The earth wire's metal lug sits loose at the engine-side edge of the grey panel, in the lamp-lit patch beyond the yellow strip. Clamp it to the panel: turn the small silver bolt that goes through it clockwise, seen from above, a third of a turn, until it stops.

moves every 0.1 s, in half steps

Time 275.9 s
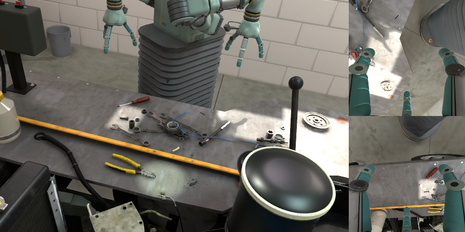C537 R446645560500600500566500425142t500418647i571541647m429541647e422594627 L579638543500600501433500575142t500582647i571459647m429459647e512595534

R501498504 L501498504
hold
hold
hold
hold
L500496502
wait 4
Le491488511
Le484464528
Le480440545
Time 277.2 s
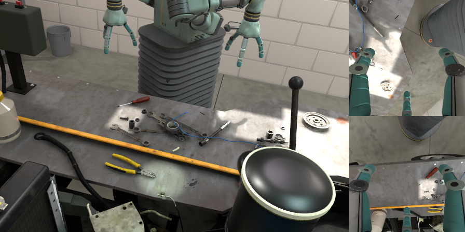C537 R446645560500600500566500425142t500418647i571541647m429541647e422594627 L579638543500600501433500575142t500582647i571459647m429459647e511592535

Le481426557
L501496504e486420562
Le493418568
Le499416571
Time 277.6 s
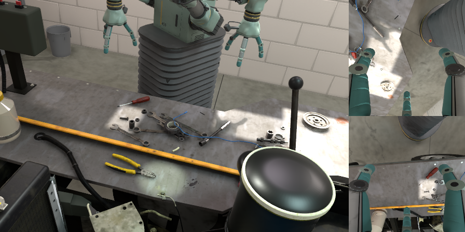C537 R446645561500600500566500425142t500418647i571541647m429541647e423594627 L579638543500600501433499575142t500582647i571459647m429459647e510579545

Le508416576
Le516418577
Le525422579
Le533424578
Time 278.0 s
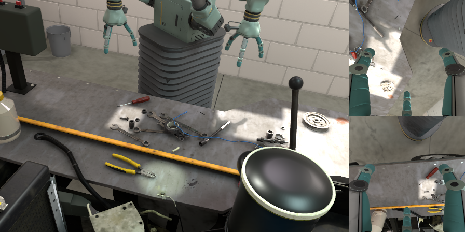C537 R446645560500600500566500425142t500418647i571541647m429541647e423594626 L579638543500600501433499575142t500582647i571459647m429459647e512565558

L494498499t500492500i493504500m507504500e527442567
L483500490t500488500i489506500m511506500e507470539
L467506478498500498500t500489500i490506500m510506500e476502515
L449510466496500497500t500491500i491505500m509505500e448526503
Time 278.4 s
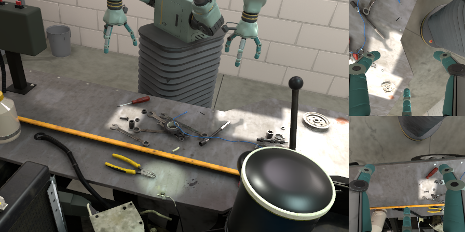C537 R446645561500600500566500425142t500418647i571541647m429541647e423594626 L576639540501600500433500575124t500570647i560465647m440465647e515557566

L432516457491498493500t500494500i496502500m504502500e424544502
L416518447489498489500t500495500i496502500m504502500e402560505
L405522440486498488500t500499500i498501500m502501500e388572511
L399524435484498486500t500496501i487508501m513508501e385584515
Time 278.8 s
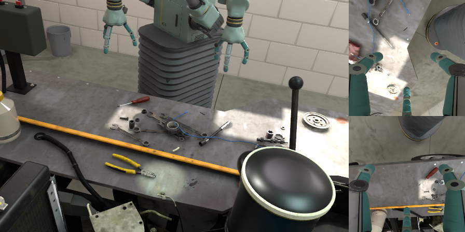C537 R446645560500600500566500425142t500418647i571541647m429541647e423594626 L562643531507600494433509574113t500565647i556468647m444468647e501566567

L398528433484496486500t500499500i498501500m502501500e389592519
L396528431482496486500t500495500i493504500m507504500e394598522
L396530431482498486500t500500499i505497499m495497499e402602525
L396530431482498486500e411604528
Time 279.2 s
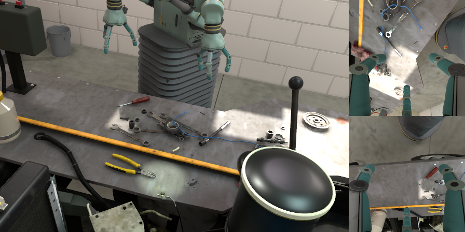C537 R446645560500600500566500425142t500418647i571541647m429541647e423594626 L547647520515598486433520571102t500561647i550471647m450471647e483581571

L396534433484498486500e421608527
L398534433484498486500e431608525
L401536436484498486500e438624518
L425528453487498490500e453612510
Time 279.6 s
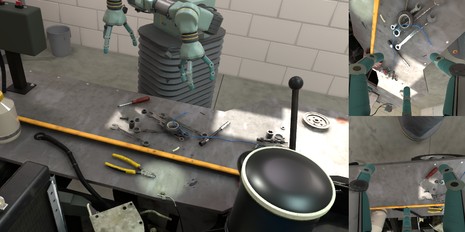C537 R446645560500600500566500425142t500418647i571541647m429541647e423594626 L529654507524594477434534567110t500563647i555468647m445468647e471598575

L458516475e472578504
L485504492
hold
hold
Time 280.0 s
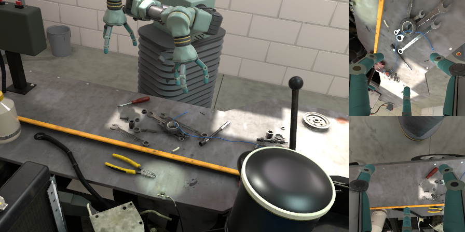C537 R446645560500600500566500425142t500418647i571541647m429541647e423594626 L525655505526593475434536566110t500563647i555468647m445468647e468608575

hold
hold
hold
hold
L503494504
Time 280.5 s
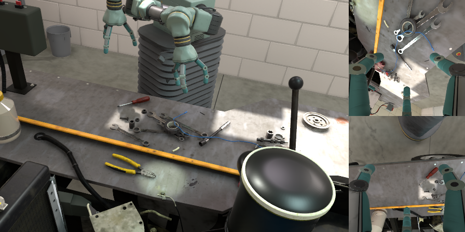C537 R446645560500600500566500425142t500418647i571541647m429541647e423594626 L525655504526593475434536566110t500563647i555468647m445468647e468608575

Le498508498
L503494506
hold
hold
hold
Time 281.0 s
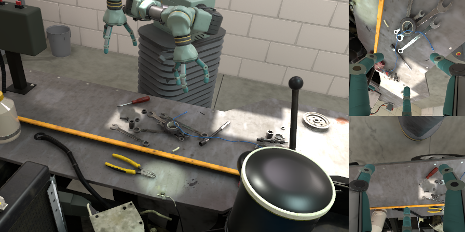C537 R446645560500600500566500425142t500418647i571541647m429541647e423594626 L525655505526593475434536566110t500563647i555468647m445468647e468608575

R471500526 L500496502
R442504550 L498498502e499510496
R416508570 L492502499e495532493
R412510578 L483506496e490560489
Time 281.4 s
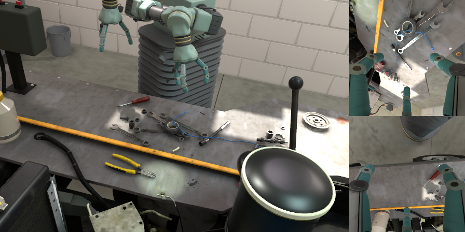C537 R439646566500600500566500425142t500418647i571541647m429541647e416594633 L525655505526593475434536566110t500563647i555468647m445468647e468609575

R410510579 L474514489498500498500e489580489
R411510576 L468522486496500497500e489596491
R413510576 L457530479493500495500e490610497
R413510576 L446536477493500493500
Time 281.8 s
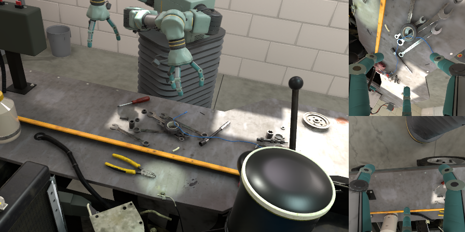C537 R424648578500600500566500425142t500418647i571541647m429541647e405596646 L520658502527592473435538565110t500563647i555468647m445468647e466623574

R411510576 L438542472493498493500e498618502
R417508572 L433544468491498493500e506618499
R440504552 L438544470491500493500e512614498
L444542473493500495500e516600498
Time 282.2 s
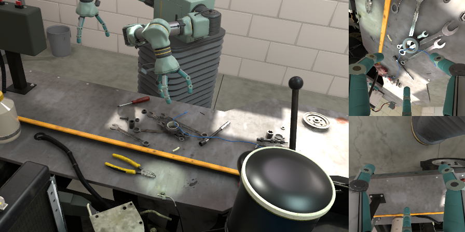C537 R411650589500600500566500425142t500418647i571541647m429541647e398597659 L511665498531590470436544563110t500563647i555468647m445468647e466642574

L453534478496500497500e519578491
R500498502 L463528483e520562485
L478516489
R502498502
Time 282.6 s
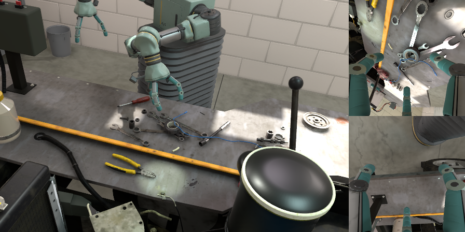C537 R409650591500600500566500425142t500418647i571541647m429541647e398597661 L502671494534588468437547562110t500563647i555468647m445468647e469653573

L498500498
hold
hold
hold
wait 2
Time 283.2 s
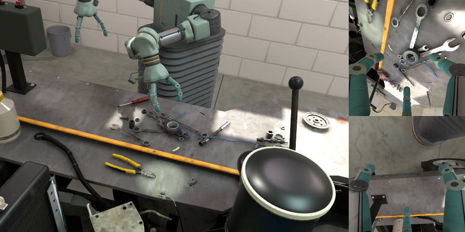C537 R409650591500600500566500425142t500418647i571541647m429541647e398597661 L502672493533589468437547562110t500563647i555468647m445468647e469653572

R504496501 L504496499
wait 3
L502498502
hold
hold
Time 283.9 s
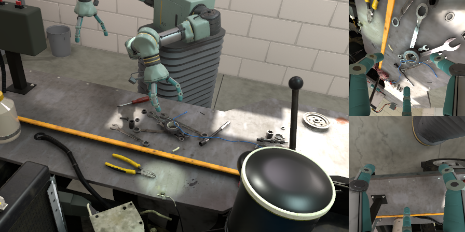C537 R409650591500600500566500425142t500418647i571541647m429541647e398597660 L502671493533589468437547562110t500563647i555468647m445468647e469653572

L502524502e514538496
L504550499e529574492
L506572499e545602488
L506576497500502500500e553608489
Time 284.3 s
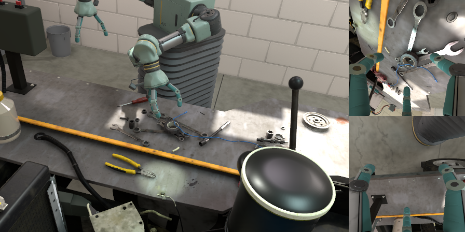C537 R409650591500600500566500425142t500418647i571541647m429541647e398597660 L502678493533588468437547562110t500563647i555468647m445468647e473662571

L506570497e555596489
L506558497e551580489
L507544495
L511532492
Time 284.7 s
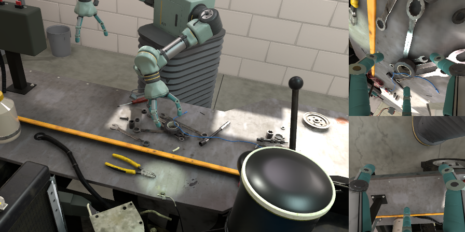C537 R409650591500600500566500425142t500418647i571541647m429541647e398597660 L503689492533588467437547562110t500563647i555468647m445468647e481676569

L515518488
L518506483
L521500479
L523498477
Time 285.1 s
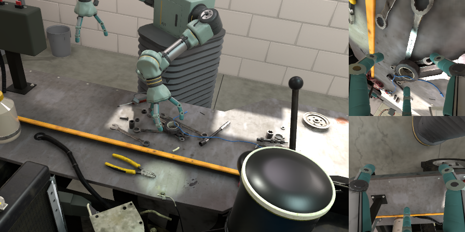C537 R409650591500600500566500425142t500418647i571541647m429541647e398597660 L506691489533588467437547562110t500563647i555468647m445468647e484678567

L523498475
L523498473
L523498473
L521496473
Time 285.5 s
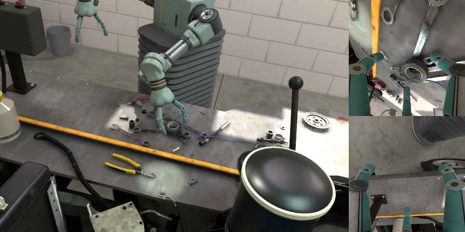C537 R409650591500600500566500425142t500418647i571541647m429541647e398597660 L509691485533589468437546563110t500563646i555468647m445468647e487678562

L516496482
hold
hold
hold
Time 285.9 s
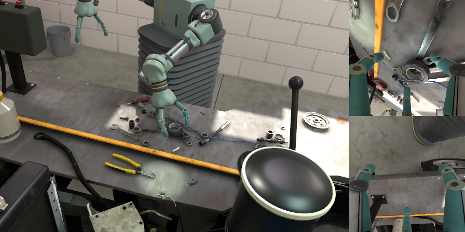C537 R409650591500600500566500425142t500418647i571541647m429541647e398597660 L511691483533589468437546563110t500563646i555468647m445468647e488678560

hold
hold
L500498502
hold
hold
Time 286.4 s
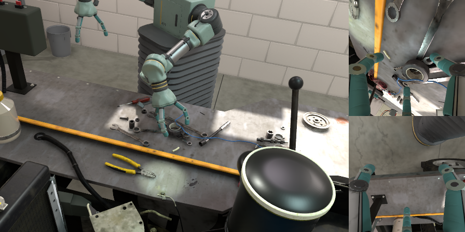C537 R409650591500600500566500425142t500418647i571541647m429541647e398597660 L511691483533588467437547562110t500563646i555468647m445468647e488678560

L498486502t500493500i496502500m504502500
L500476502t500485500i490506500m510506500
L506464499500502500500t500487500i490506500m510506500
L511462494502506500500i490506500m510506500
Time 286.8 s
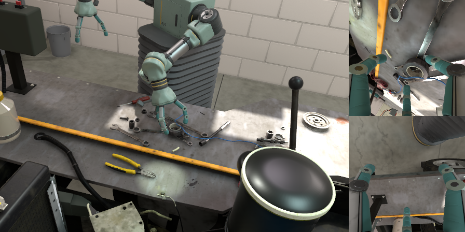C537 R409650591500600500566500425142t500418647i571541647m429541647e398597660 L511689483533588467437547563095t500553647i549472647m451472647e487676560

L515466492504514501500i490506498m510506498
L519474489508522503500t500499500i490506495m510506495
L521482489513528504500t500496500i490506491m510506491
L520486487515530504500t500490494i488507488m512507488
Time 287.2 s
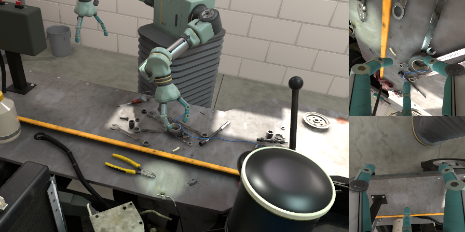C537 R409650591500600500566500425142t500418647i571541647m429541647e398597660 L513685481530590467443544569073t500549647i537479643m463479643e486670557

L520488487515532504500t500488491i489506491m511506491
L520490487515532504500t500489489i490506495m510506495
L520492487515532504500t500488491i491505498m509505498
L520492487515532504500i495503499m505503499
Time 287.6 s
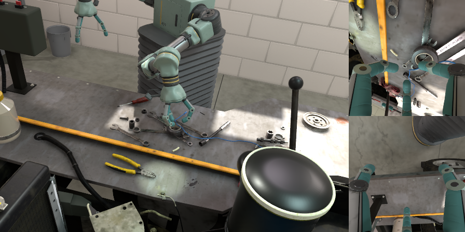C537 R409650591500600500566500425142t500418647i571541647m429541647e398597660 L516683479522593471455536582044t500535637i524486633m476486633e486664552

L520494485515530504500t500493497i497502499m503502499
L520496485515530504500t500495499
L520498485515530504500t500494500
L522498487515532504500t500499499i495503498m505503498
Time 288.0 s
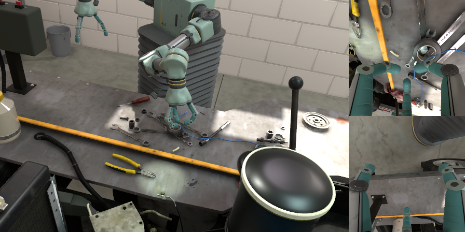C537 R409650591500600500566500425142t500418647i571541647m429541647e398597661 L519683476514596477472527592031t500525633i520489632m480489632e488658548

L520500487515532504500t500497500i499500500m501500500
L520500487515532504500t500498499i497502499m503502499
L519502487515532504500t500498500i502499501m498499501
L518502485513532504500
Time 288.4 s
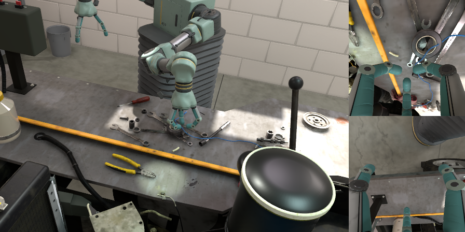C537 R409650591500600500566500425142t500418647i571541647m429541647e398597661 L522684473508598483489518598025t500522632i517490632m483490632e490652543

L520504487512532502500
L520504487514530502500
L519506487515530504500
L517508488515530504500
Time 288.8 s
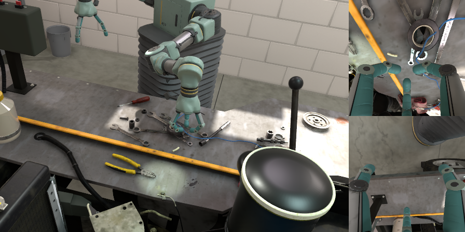C537 R409650591500600500566500425142t500418647i571541647m429541647e398597661 L525685471504599490506509599028t500522632i519489632m481489632e495647538

L515510490515532504500
L515512490515530504500
L511516492510526503500
L509518495508518503500
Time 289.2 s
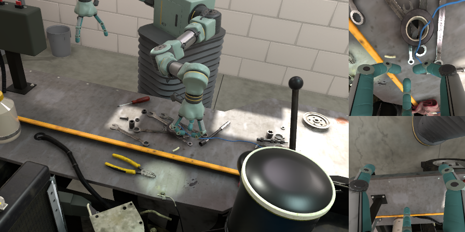C537 R409650591500600500566500425142t500418647i571541647m429541647e398597661 L527687469501600498521502598028t500522632i519489632m481489632e500643533

L506512499
hold
L503500504500502500500
hold
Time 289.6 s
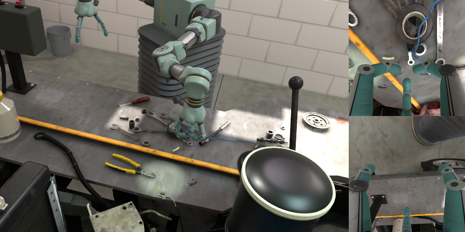C537 R409650591500600500566500425142t500418647i571541647m429541647e398597661 L528690469500600500527500596028t500522632i519489632m481489632e502644532

L501496504
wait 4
L499494504
hold
hold
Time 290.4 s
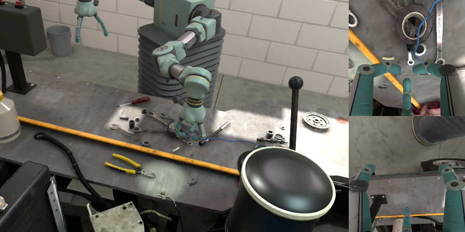C537 R409650591500600500566500425142t500418647i571541647m429541647e398597660 L528690469500600500528500596028t500522632i519489632m481489632e501644532

hold
Lt500492502i494503502m506503502
Lt500491502
Lt500492502i495503502m506503502
Lt500497502i499500503m504502502
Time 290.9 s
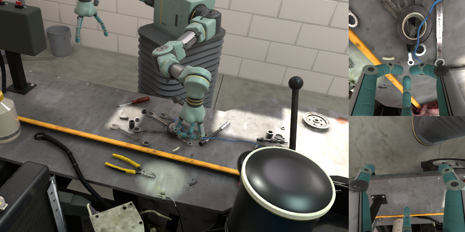C537 R409650591500600500566500425142t500418647i571541647m429541647e398597660 L528690469500600500528500596015t500514634i514492634m486492634e501644532

Li502499504m502501503
Lt500500502i503499504m500500503
Li503498504m498499504
Lt500501502i503498504m497499504
Li503498504m497499504
Li503498504m497498504
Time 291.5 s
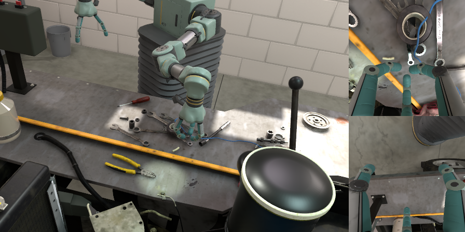C537 R409650591500600500566500425142t500418647i571541647m429541647e398597660 L528690469500600500528500596020t500514638i519489642m484491641e501644532

Li504498504m497498504
Lt500501501i504498503m496498503
Lt500503504i503498502m496498503
Lt500508507
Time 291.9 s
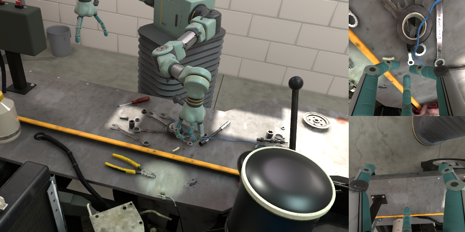C537 R409650591500600500566500425142t500418647i571541647m429541647e398597660 L528690469500600500528500596026t500514639i523487646m481489645e501644532

L503498504500508500500t500501502m499499501
L503500506500520500500t500502502m499499501
L505500507500532500500t500502502
L503502510498538500500t500502502
